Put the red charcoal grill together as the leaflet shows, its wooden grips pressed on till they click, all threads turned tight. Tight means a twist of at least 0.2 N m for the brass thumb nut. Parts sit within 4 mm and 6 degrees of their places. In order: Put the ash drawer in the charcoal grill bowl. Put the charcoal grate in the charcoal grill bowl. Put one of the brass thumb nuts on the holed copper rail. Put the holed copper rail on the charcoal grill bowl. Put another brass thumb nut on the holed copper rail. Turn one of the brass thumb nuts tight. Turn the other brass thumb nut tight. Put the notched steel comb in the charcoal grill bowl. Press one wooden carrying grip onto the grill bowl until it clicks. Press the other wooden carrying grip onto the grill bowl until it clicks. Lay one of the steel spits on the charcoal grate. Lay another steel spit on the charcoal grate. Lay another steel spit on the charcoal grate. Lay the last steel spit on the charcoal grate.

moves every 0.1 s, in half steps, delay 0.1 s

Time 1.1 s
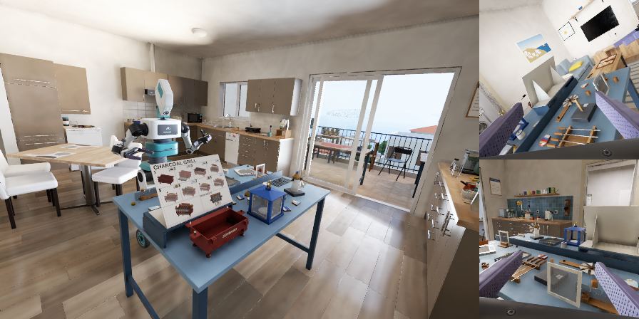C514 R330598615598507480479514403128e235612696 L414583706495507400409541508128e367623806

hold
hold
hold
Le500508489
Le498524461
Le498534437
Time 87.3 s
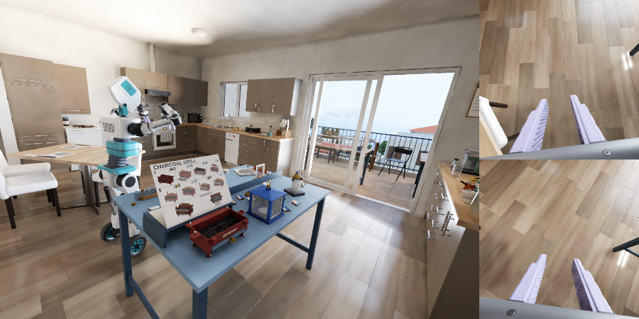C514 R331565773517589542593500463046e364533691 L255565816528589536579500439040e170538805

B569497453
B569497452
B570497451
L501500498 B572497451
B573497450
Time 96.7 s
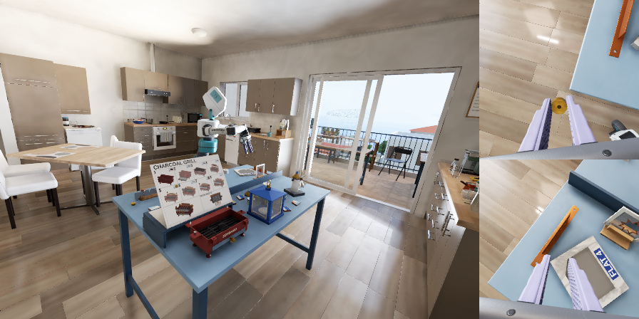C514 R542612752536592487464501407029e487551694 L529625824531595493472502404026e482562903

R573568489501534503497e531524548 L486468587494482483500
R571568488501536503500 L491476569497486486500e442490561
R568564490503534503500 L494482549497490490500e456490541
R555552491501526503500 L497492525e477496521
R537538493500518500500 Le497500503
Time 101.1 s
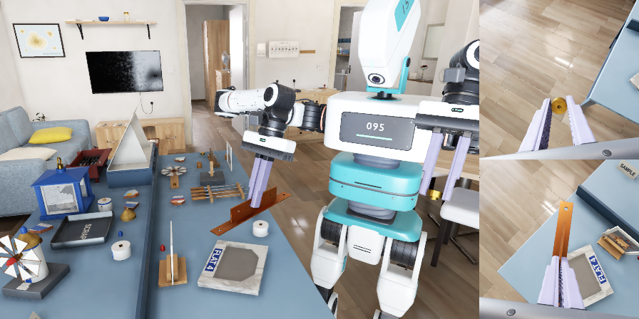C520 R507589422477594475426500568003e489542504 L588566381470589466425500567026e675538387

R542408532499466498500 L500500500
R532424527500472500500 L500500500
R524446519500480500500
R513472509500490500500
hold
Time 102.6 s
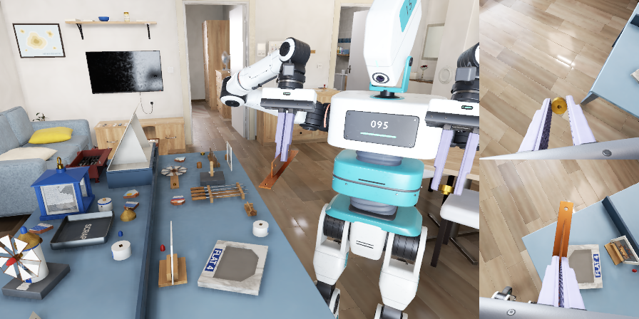C520 R525567434487594469408500539003e494534511 L599567388471589465423500563026e683538395

B469499519
B466499521
R502496501 B463499523
B460499526
B457499528
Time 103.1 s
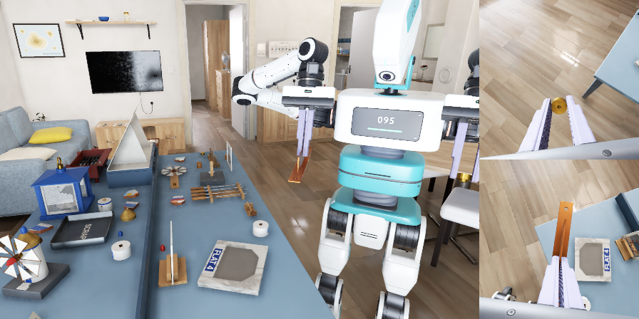C520 R541567442489594468405500532003e503534517 L618567402474589462418500557026e701538416

L502498501 B454499529
B451499531
B448499533
B445498535
B443498536
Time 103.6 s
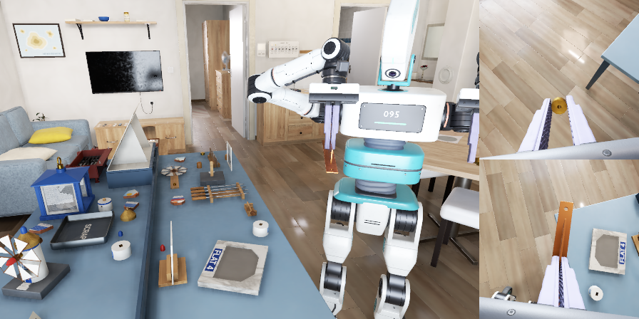C520 R563567457493594467402500520003e516534526 L644567427479589460411500546026e724538449

B441498537
R500498500 B439498539
B436497540
L501500502 B434497541
B433498542
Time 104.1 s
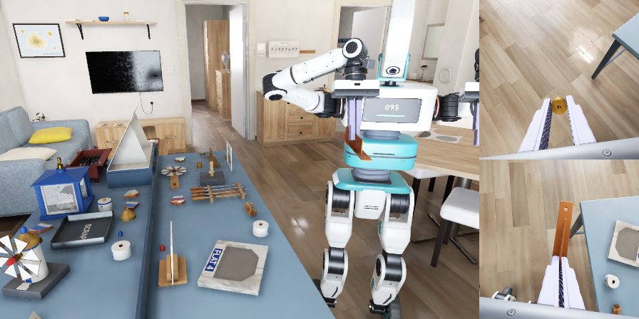C520 R590567481499594466400500503003e534534543 L675567465486589457405500531026e752538505

B432498544
B431497545
B429497545
B428497545
L501498502 B427497546
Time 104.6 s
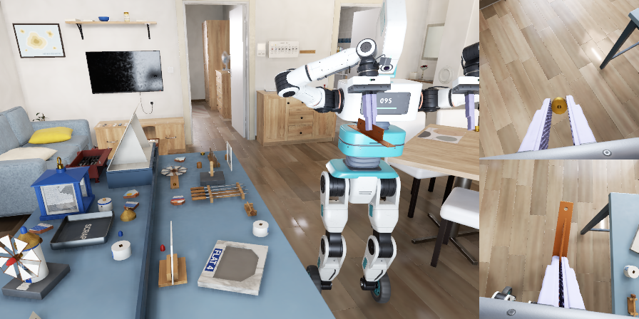C520 R613567511505594466401500486003e547534562 L700567510494589455401500514026e769538563

B427497547
B426497547
B426496547
B426496547
B426497547
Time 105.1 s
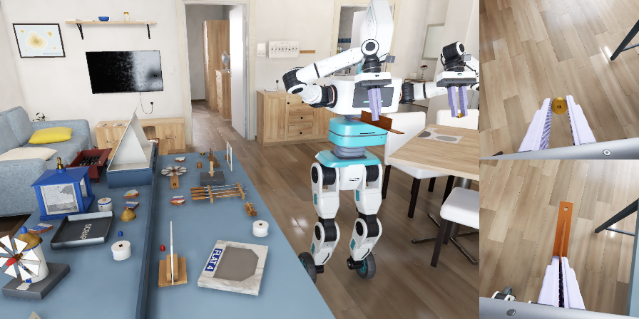C520 R630567543510594468405500470003e556534580 L716567556501589454400500498026e775538613

B426497546
B427497546
B428497546
B428497545
B429497545
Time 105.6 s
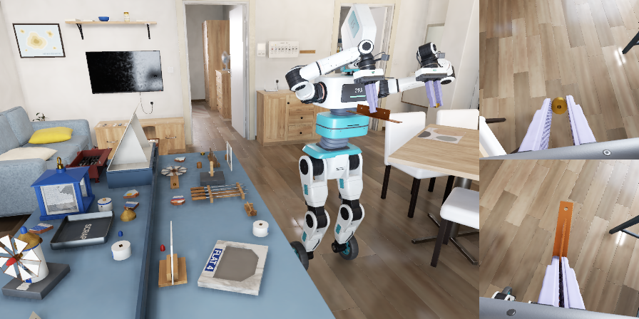C520 R643567584516594470412500452003e563534608 L725567614510589455402500478026e770538688

B431497544
B432497543
B433498542
B435498541
B438498540
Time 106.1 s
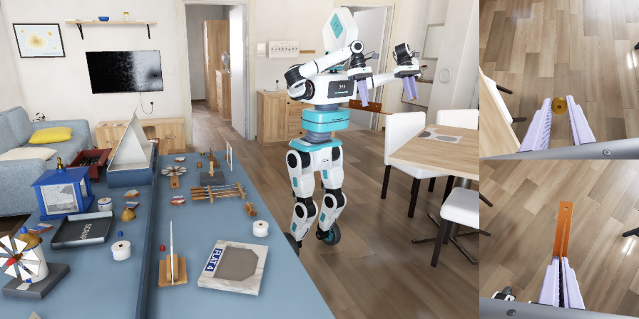C520 R647567617521594473421500439003e565534627 L724567659517589458407500463026e759538733

B440498539
B441498537
B443498535
B446498534
L499500498 B449498533
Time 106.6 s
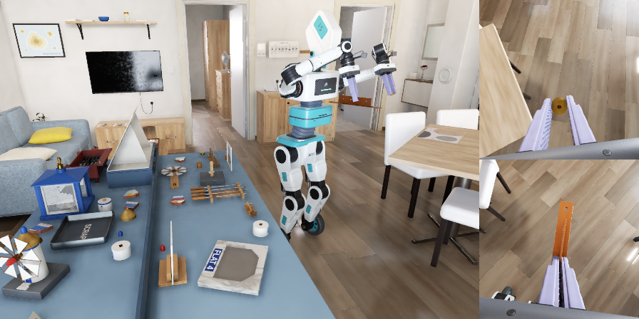C520 R647567649524594476430500428003e564534647 L716566702523589460413500450026e740538781

B452499531
B455499529
B458499527
B460499525
B464499522
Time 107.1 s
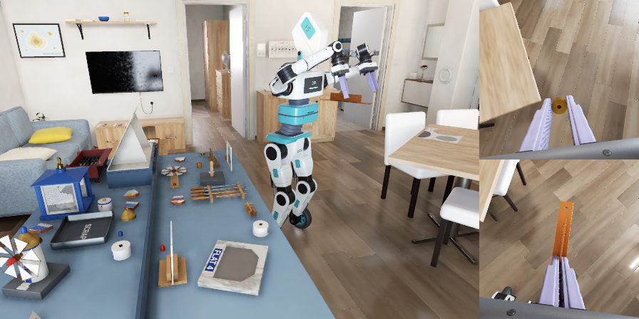C520 R644567673527594479439500421003e561534662 L706566733527589463420500441026e720538816

B467499520
B470500519
B474500517
R498498501 L500500500 B478500514
B481500512
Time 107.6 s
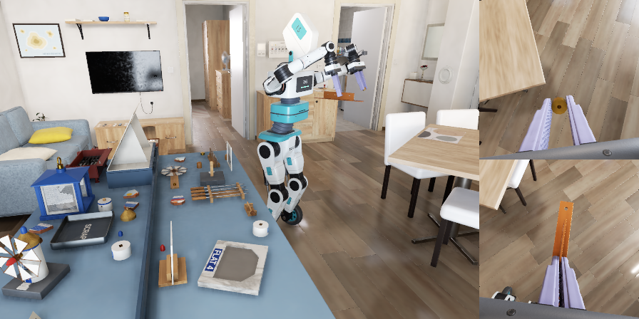C520 R640567689529594481445500416003e558534672 L698566754530589465424500435026e705538838

B485500510
B488500508
B492500505
B496500502
L499500498 B497500502
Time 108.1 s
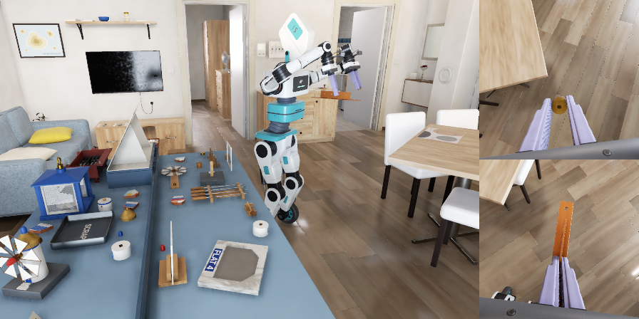C520 R637567695529594482448500415003e556534677 L694566762531589466426500433026e697538848

B493500507
B484499514
B475499522
R497494505 L495496505 B467499530
B459499537
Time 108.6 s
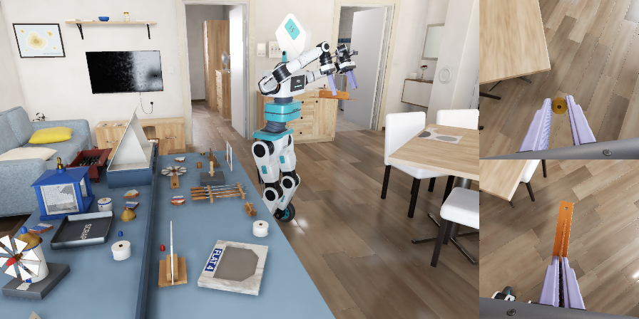C520 R637567703530594484452500412003e556534680 L689567773533589468430500429026e690538857

B452498543
L499498502 B447498549
B442497553
L499500502 B438497557
B435496559
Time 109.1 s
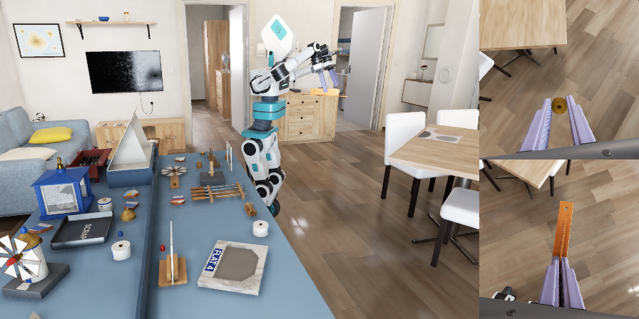C520 R631567733532594490469500405003e556534695 L669567811538589475444500417026e657538892

R499496502 B433496561
Re496494499 L498498501 B432496562
B433496562
B434496560
B437497558
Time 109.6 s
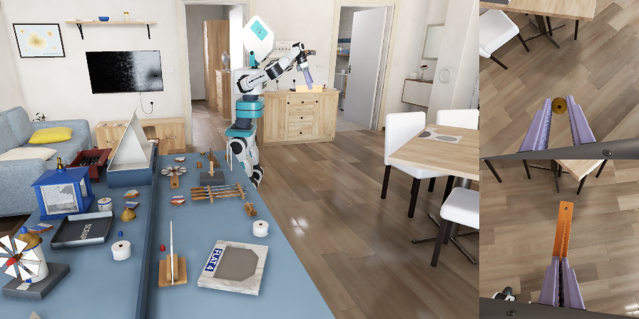C520 R612567772534594498495500400003e549533717 L629567858543589485467500405026e590538935

B441497555
B445497551
L501500498 B450498545
R499498496 B457499539
B465499532
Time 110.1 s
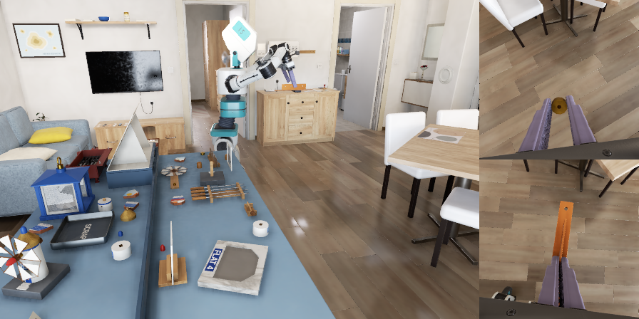C520 R594566795534594504512500401003e543533729 L596566882545589493484500401026e549538950

B473499526
B481499518
R501500498 L503500497 B489500510
B494500501
B490500489
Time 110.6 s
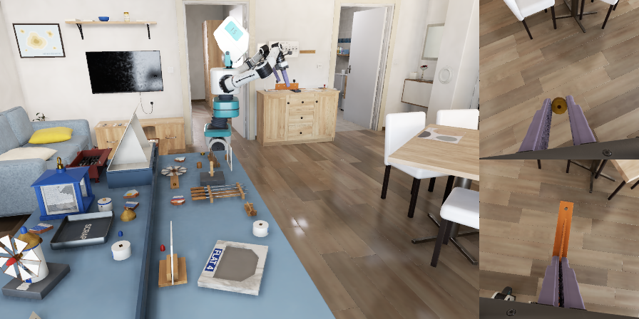C520 R585567803534594507520500402003e538533734 L581566890546589496492500400026e525538956

R500498500 B478501475
R493494498 B464502461
L491496498 B453502450
R493494498 L495496497 B445502441
B441503436
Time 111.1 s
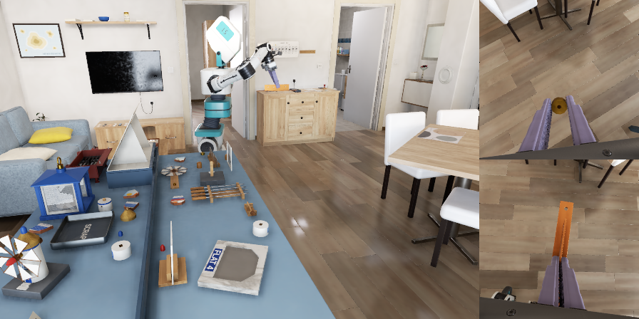C520 R562567787534594502506500400003e511533726 L570567873544589490478500402026e523538948

B439504435
B441504437
B446503441
B455502450
B465502461
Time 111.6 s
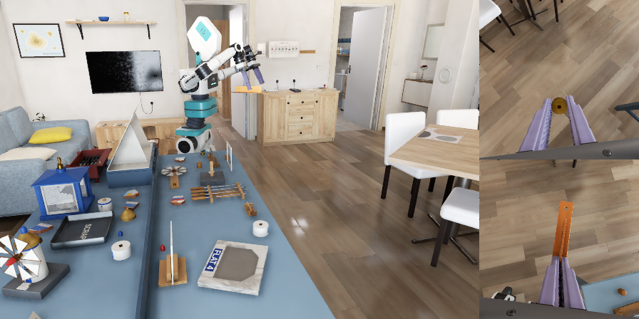C520 R510566766534594494481500402003e440533721 L540566848541589479454501411026e514538930

B477501474
R505500503 L503502503 B490500488
hold
L504504501
L502502501
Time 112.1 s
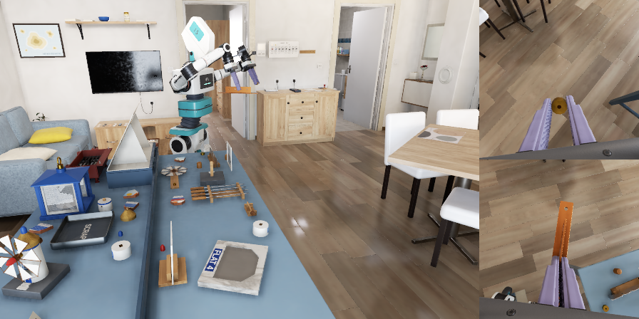C520 R502567764533594492476500403003e429533722 L535567844539589477450500413026e512538928

R497496503
hold
hold
hold
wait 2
B500500495
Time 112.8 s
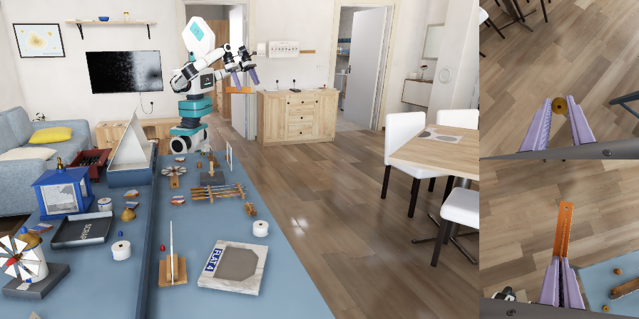C520 R501567764533594492476500403003e429533722 L535567844540589477450500413026e512538928

B501500485
B502500472
L499500498 B502500460
R497498497 L499500496 B502500449
B502500441
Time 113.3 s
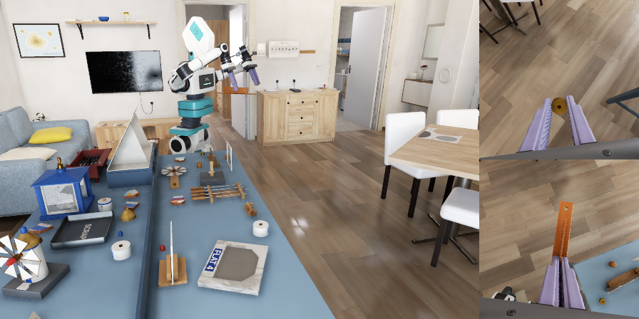C520 R495567757532594489468500405003e419533721 L535567834538589474443500418026e519538919

B503500434
B503500429
B503500426
R498498501 B503499426
B503499428
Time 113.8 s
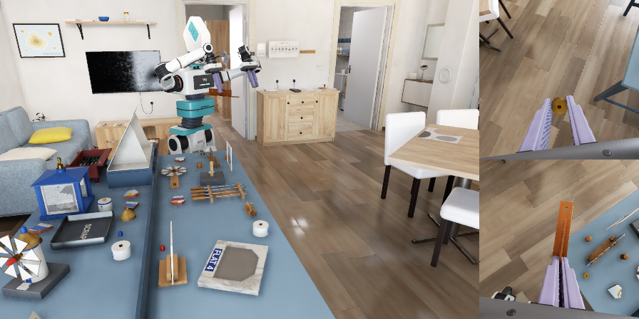C520 R469567737529594481445500417003e387534722 L528567801530589466424500435026e534538888

B503500432
B503500437
B503500445
B502500456
B501500467
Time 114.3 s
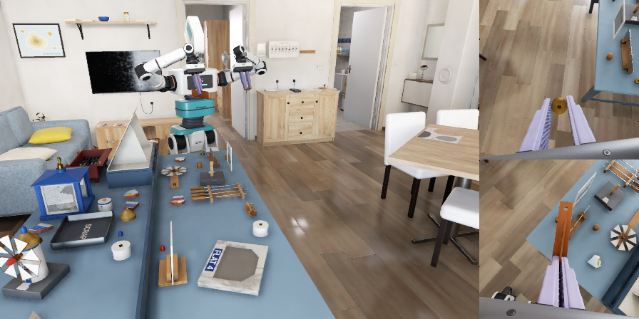C520 R438567724523594474424500434003e353534732 L512567770519589459409500458026e542538849

R503496503 B501500479
B500500491
R504498501 L503500503
hold
hold
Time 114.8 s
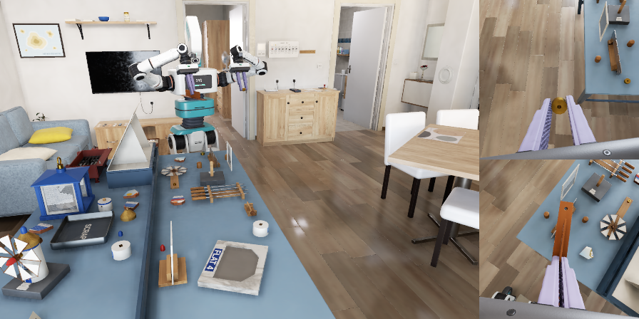C520 R432567722521594473421500439003e349533735 L508567765517589458407500463026e542538844

hold
B501500501
B507500509
B520500524
L504502499 B535501541
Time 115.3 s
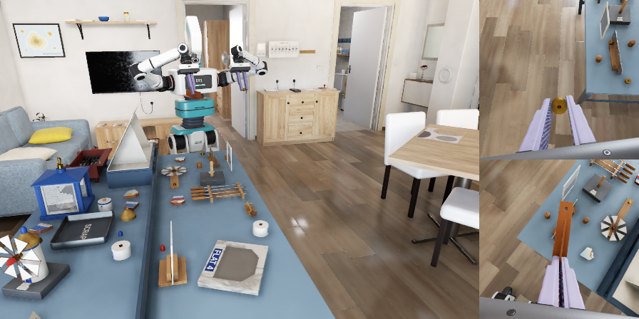C520 R434566722522594473422500438003e351533733 L509566765518589458408500462026e542538845

R507502496 B546502553
R508500498 B552503560
L502500501 B552503561
B546503555
B536502544
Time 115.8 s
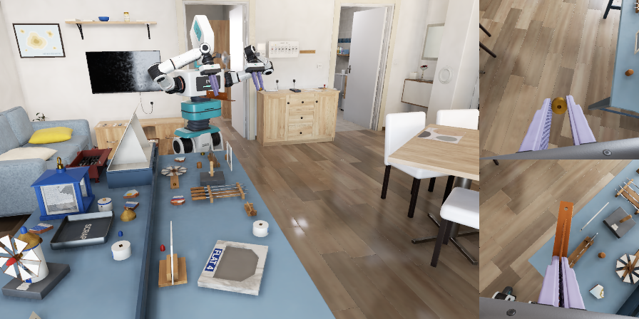C520 R478567708526594479437500422003e398533698 L541567767526589463418500442026e557538853

B523501528
B507500512
R492496502 L492496500 B492500511
L492496502 B478500524
R497494505 L498496507 B466499542
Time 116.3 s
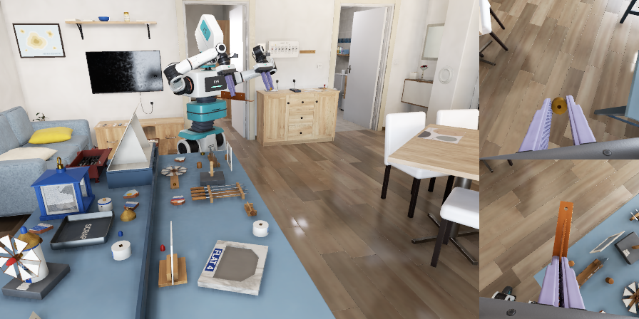C520 R492567708528594482445500417003e410533694 L550567772530589466424500435026e555538862

B457498555
B452497563
R499496502 B450497565
L500500500 B453497562
B459497554
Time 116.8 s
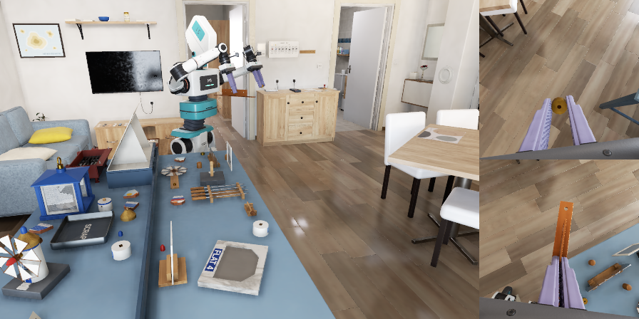C520 R495567736532594487462500407003e417533705 L539567811536589472438500421026e528538897

R499500498 L501500498 B468498542
B480499526
R500500494
L503502495 B500500493
B501500479
